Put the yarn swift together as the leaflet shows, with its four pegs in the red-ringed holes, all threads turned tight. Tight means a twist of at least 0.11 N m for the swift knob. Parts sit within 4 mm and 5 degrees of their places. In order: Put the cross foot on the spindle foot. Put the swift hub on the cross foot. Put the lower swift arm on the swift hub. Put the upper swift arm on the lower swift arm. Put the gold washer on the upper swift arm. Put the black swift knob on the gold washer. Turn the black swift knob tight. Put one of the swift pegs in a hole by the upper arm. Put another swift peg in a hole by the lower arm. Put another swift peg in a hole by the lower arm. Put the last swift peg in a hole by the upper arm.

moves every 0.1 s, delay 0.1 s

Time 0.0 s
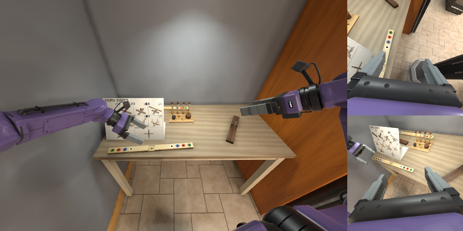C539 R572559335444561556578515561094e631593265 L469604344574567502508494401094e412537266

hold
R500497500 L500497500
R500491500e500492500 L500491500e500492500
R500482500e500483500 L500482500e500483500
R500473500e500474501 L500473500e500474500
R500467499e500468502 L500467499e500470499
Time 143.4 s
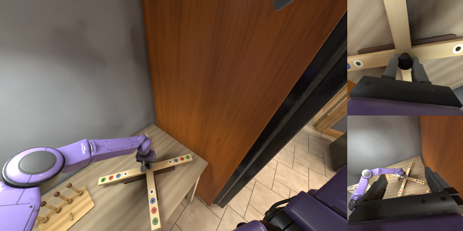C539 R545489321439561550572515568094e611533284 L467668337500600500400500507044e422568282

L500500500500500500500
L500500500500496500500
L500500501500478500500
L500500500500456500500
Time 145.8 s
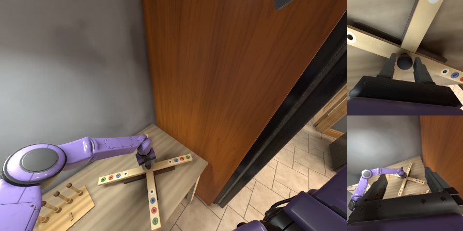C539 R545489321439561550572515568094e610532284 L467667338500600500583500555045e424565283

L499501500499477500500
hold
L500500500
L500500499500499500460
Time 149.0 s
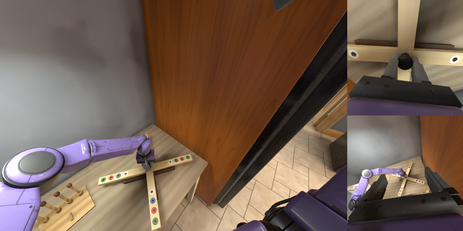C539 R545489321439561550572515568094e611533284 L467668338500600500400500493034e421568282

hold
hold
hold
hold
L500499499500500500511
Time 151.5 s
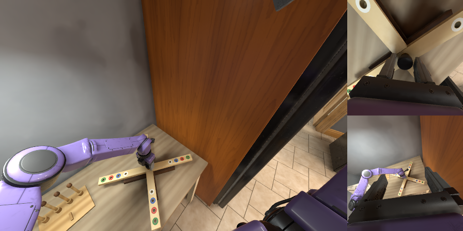C539 R545489321439561550572515568094e611533284 L467668338500600500591500459045e423567283

L500500499500451500500
L500500500500468500500
hold
hold
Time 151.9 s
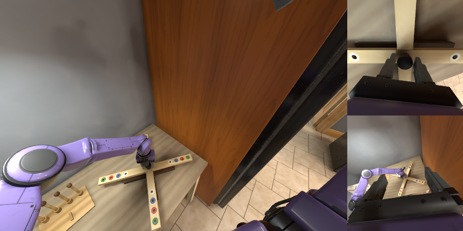C539 R545489321439561550572515568094e611532284 L467668337500600500599500512045e423566283

hold
L500500500500500500460
L500500500500500500460
L500500500500500500462
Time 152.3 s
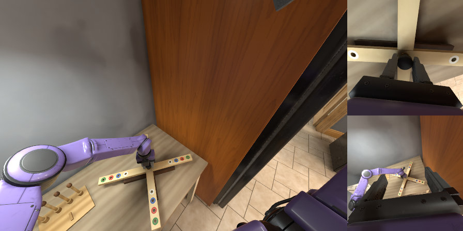C539 R545489321439561550572515568094e611532284 L467668338500600500599500515034e423566283

hold
L500500500500511500500
L500500500500531500500
L500500500500549500500
L500500500500560500500e501499500
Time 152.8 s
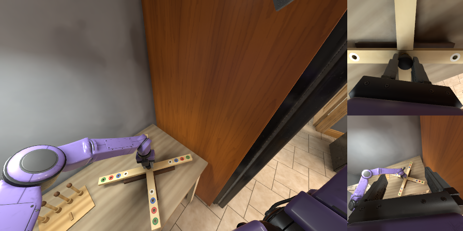C539 R545489321439561550572515568094e611532284 L467668338500600500600500504034e423566283

L500500500500563500500
L500500500500565500500
L500500500500565500500
L500500500500565500500
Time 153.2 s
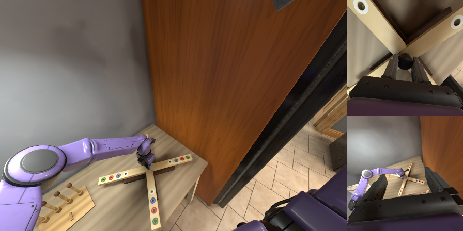C539 R545489321439561550572515568094e611533284 L467668338500600500580500440034e423566283

L500500500500565499500
L500500500500565499500
L500500500500565499500
L500500500500565500500
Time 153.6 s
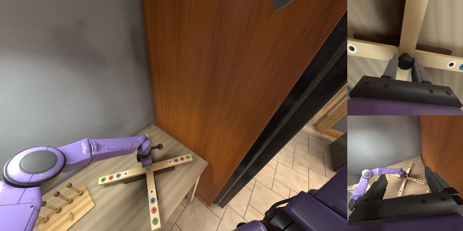C539 R545489321439561550572515568094e611533284 L467668338500600500518500402034e422568283

L500500500500564500500
L500500500500564500500e501499500
L500500500500565499500
L500500500500565499500
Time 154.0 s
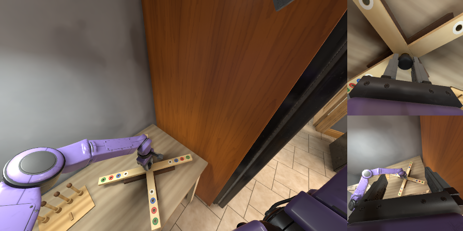C539 R545489321439561550572515568094e611533284 L467668338500600500448500415034e422568283

L500500500500560499500
L500499500500552500500
L500499500501541500500
L500499500501532499500
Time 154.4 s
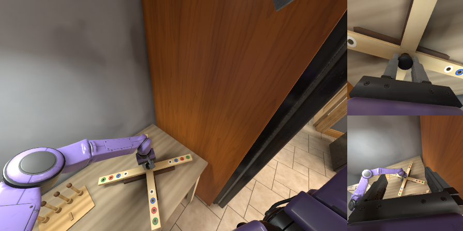C539 R545489321439561550572515568094e611532284 L466668338500600500405500467034e422568283

L500499500500525499500
L500499500500520499500
L500499500500515500500
hold
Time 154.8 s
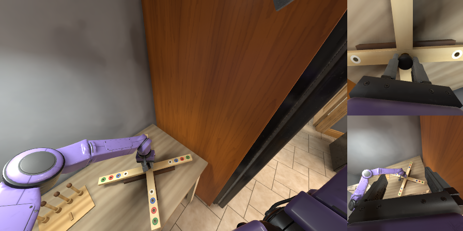C539 R545489321439561550572515568094e610532284 L466668338500600500400500499034e421569282

L500499499500505500500
hold
hold
hold
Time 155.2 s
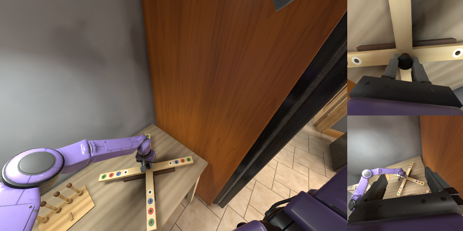C539 R545489321439561550572515568094e611532283 L467668337500600500400500506034e421569282

hold
hold
L501499498
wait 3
L501498498500500500514
hold
hold
L500500500
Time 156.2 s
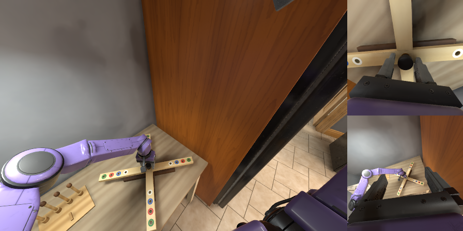C539 R545489321439561550572515568094e611532284 L467668337500600500400500507048e421568282

L500498501
L500486501
L500472500
L499464499
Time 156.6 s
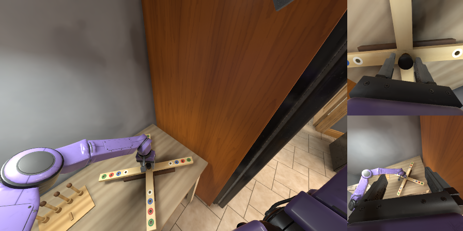C539 R545489321439561550572515568094e611532284 L467667337500600500400500507048e421568282

L500465499500497500500
L500475500500477500500e498482495
L500487500500455500500e502488498
L499496500499437500500
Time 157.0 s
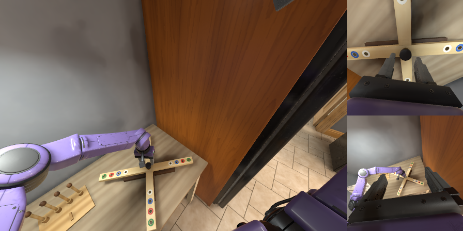C539 R545489321439561550572515568094e611533284 L467656337500600501400500501048e419561281

L500499500499430500500
L500500500499428500500
L500500500500428500500
L500500500500428500500
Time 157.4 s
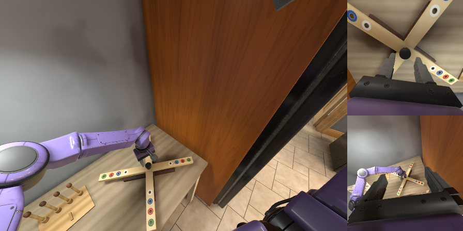C539 R545489321439561550572515568094e610532284 L467655337500600500425500433048e420559280

L500500500500428500500e503496500
L500500500500427500500
L499500500500427501500
L500499500500427500500
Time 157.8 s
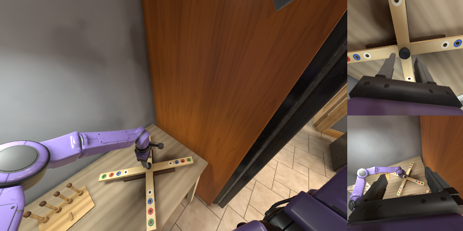C539 R545489321439561550572515568094e611532284 L467655337500600500498500400048e421558280

L500500500500428500500
L500500500500428500500e504495500
L500500500500428500500
L500500500500427500500
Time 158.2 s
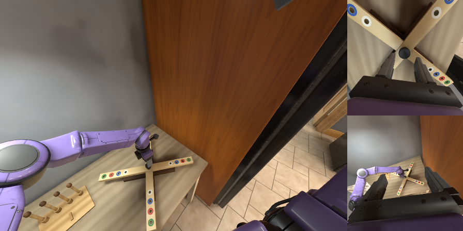C539 R545489321439561550572515568094e610532284 L467655337500600500572500430048e421558280

L500497499500431500500
L499485497503452500500
L497470495508477500497
L494453492513498500500
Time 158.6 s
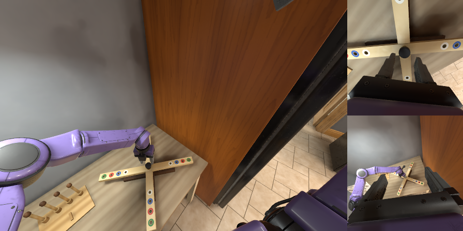C539 R545489321439561550572515568094e610532284 L467654337500600501600500499048e422555280

L489444488515506500494e476452467
L474447485515506500500e469455459
L459458483513502500500
L444475483510497500500
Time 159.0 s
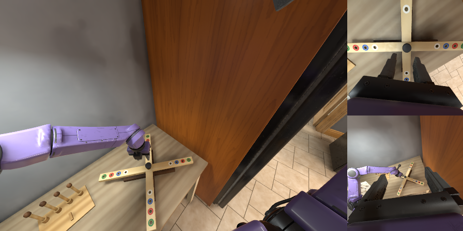C539 R545489321439561550572515568094e611533284 L463638334500599517600500500042e415541271

L436489484507493500496
L432501485504490500500
L431507485502489501500
L432512484502487501500
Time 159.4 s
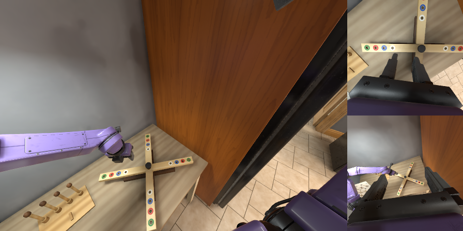C539 R545489321439561550572515568094e611532284 L444631329499596527600499506038e402535256

L432514483502486501497e474504469
L433518481503485501500
L434520479504483502500
L438524476506481503500
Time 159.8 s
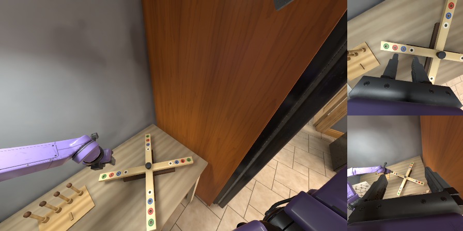C539 R545489321439561550572515568094e610532284 L422635323495596529598499521035e392537245

L442526473508480504500
L450527471509479505500
L457527470509479505500
L464527470510479506500
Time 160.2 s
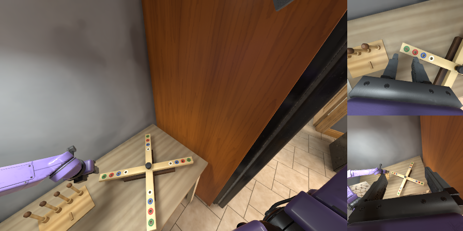C539 R545489321439561550572515568094e611532284 L403643315485593534591500541035e385540236

L468527470510479507500
L471527471510479508500
L472528472509480508500
L473531478507482507500
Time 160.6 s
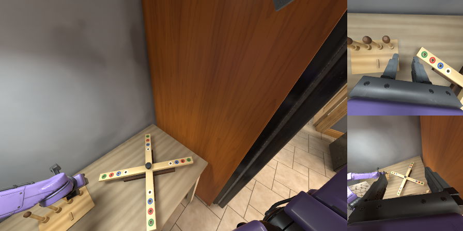C539 R545489321439561550572515568094e611533284 L391652305470587539579500561035e381546230

L475533485506486506500
L479534495
L484532502502496503500
L490522504
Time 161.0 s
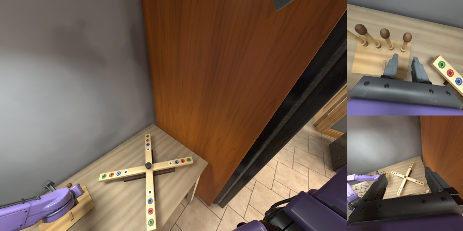C539 R545489321439561550572515568094e611532284 L383663300457582539567500574035e377554232

hold
L499503501500500500500
hold
hold
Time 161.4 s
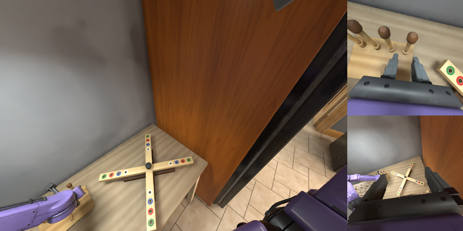C539 R545489321439561550572515568094e611532284 L381668301456581539566500575035e377558234

hold
hold
hold
L500501501
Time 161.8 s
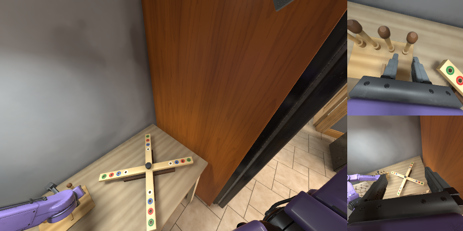C539 R545489321439561550572515568094e611532284 L381668301456581539566500575035e377558235

hold
hold
L500500501
hold
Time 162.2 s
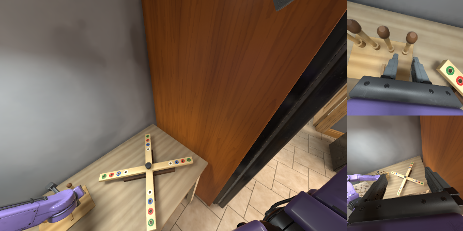C539 R545489321439561550572515568094e611532284 L381669301456581539566500575035e377559235

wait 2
L495508504
L490515509
L487519512
L487517513
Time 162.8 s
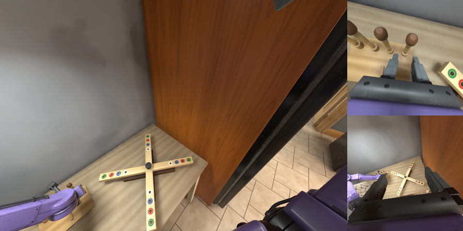C539 R545489321439561550572515568094e610532284 L379671303456581539566500575035e377560237

L487513512
L487509511
L491506508
hold
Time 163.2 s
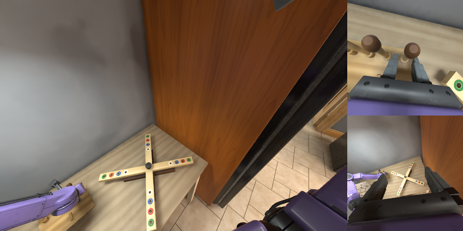C539 R545489321439561550572515568094e611532284 L374676307456581539566500575035e378563240

hold
L500499500500500500465
L500499500
hold
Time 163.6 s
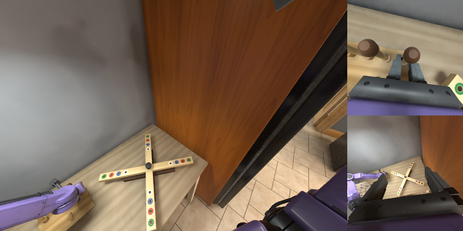C539 R545489321439561550572515568094e611532284 L374676308456581539566500575011e378564241

hold
L500498500
L500488500
L500477500
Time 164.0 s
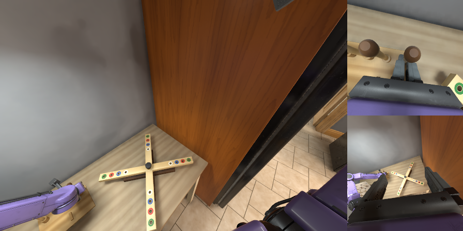C539 R545489321439561550572515568094e611532284 L374676308456581539566500575010e378564241

L500470500e500479487
L500470499e501479488
L500479500
L500489500
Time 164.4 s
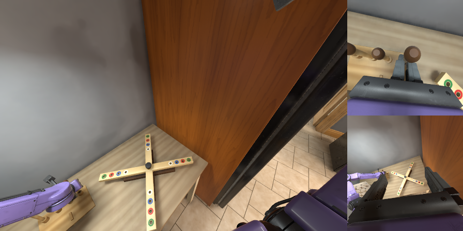C539 R545489321439561550572515568094e611532284 L374667307456581539566500575010e378558237

hold
hold
hold
hold
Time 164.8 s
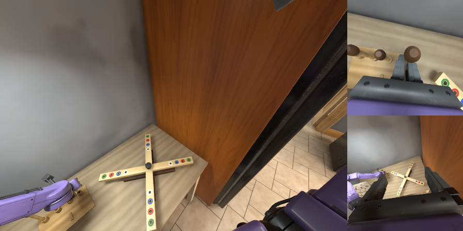C539 R545489321439561550572515568094e611533284 L374665307456581539566500575010e378557236

L516496501500503500500
L532492504500506500500
L551487506500510500500
L562484508500512500500
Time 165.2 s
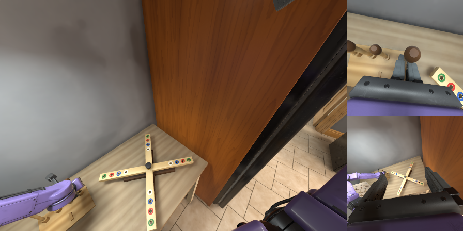C539 R545489321439561550572515568094e611532284 L380664308457581540569500572010e379556237

L569483508500514500500
L572483509500515500500e517486526
L572485509500515499500e521487530
L572486510500515499500
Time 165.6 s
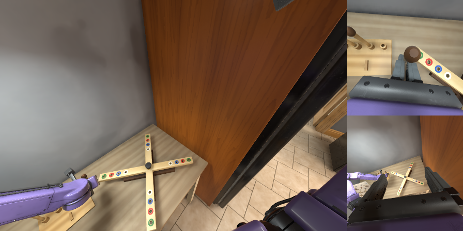C539 R545489321439561550572515568094e611532284 L402658311464581547579500561010e382552243

L573488510500516499500
L574489510500517500500
L574490511500517500500
L574491511500517500500
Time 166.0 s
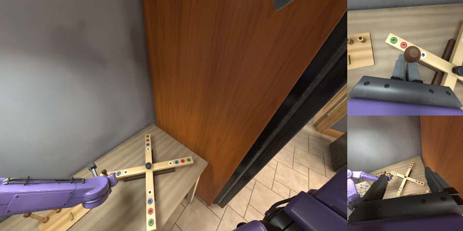C539 R545489321439561550572515568094e611532284 L426654315473581552589500546010e391548254

L573492512500517499500e535497533
L574493513500517499500
L574494513500517499500
L574494513500517499500
